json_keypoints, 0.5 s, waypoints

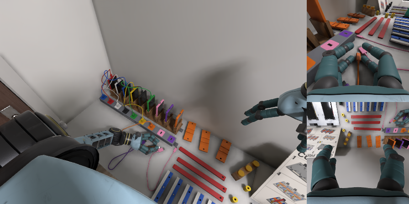R 453 -110 427, 0 0 -100, 0 100 0, 112, tips 19 -66 131, 19 66 131, -19 66 131, -19 -66 131. L 375 213 27, 46 -83 -31, -87 -49 0, 17, tips 19 17 131, 19 -17 131, -19 -17 131, -19 17 131. Base. Camera 116 44 773, 52 36 -78, 57 -82 0
{"right": {"points": [453.0, -109.4, 546.9, 452.9, -175.5, 427.1, 452.9, -43.8, 426.8], "thumb": [18.6, -65.9, 131.2], "index": [18.6, 65.7, 131.2], "middle": [-18.6, 65.7, 131.2], "ring": [-18.6, -65.7, 131.2]}, "left": {"points": [318.7, 312.4, 63.7, 358.3, 203.6, 26.9, 390.8, 221.8, 26.9], "thumb": [18.6, 16.8, 131.3], "index": [18.6, -16.6, 131.1], "middle": [-18.6, -16.5, 131.2], "ring": [-18.6, 16.6, 131.2]}, "base": [0.0, 0.0, 0.000]}

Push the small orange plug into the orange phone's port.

{"right": {"points": [453.0, -109.3, 547.0, 452.9, -175.2, 427.0, 452.9, -43.5, 426.9]}, "left": {"points": [318.7, 312.2, 63.5, 353.1, 200.6, 26.6, 396.0, 224.6, 26.6], "thumb": [18.6, 22.8, 131.3], "index": [18.6, -22.6, 131.1], "middle": [-18.6, -3.5, 126.2], "ring": [-18.6, 3.6, 126.2]}}
